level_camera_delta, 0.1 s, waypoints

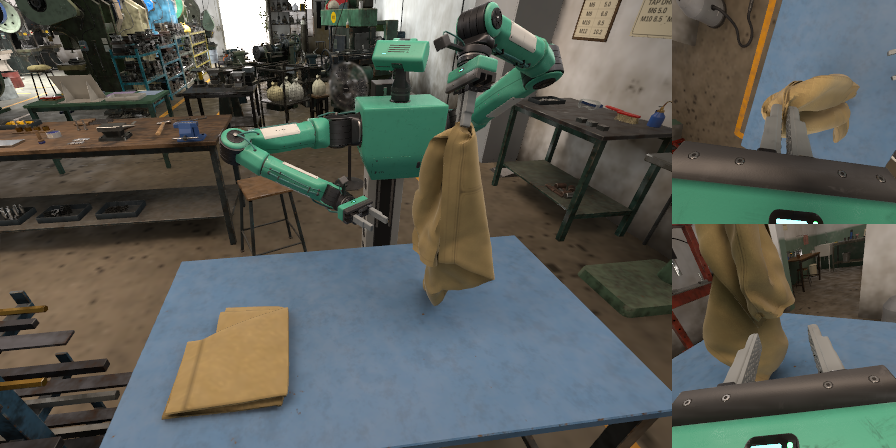R 116 535 845, 64 5 -77, -77 0 -64, 53. L 276 205 734, -15 87 -48, -25 43 86, 6. Base. Camera 1564, -1 54 84, 100 1 0

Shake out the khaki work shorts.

R506501497499502499497 L497500497501494505499 B500500500
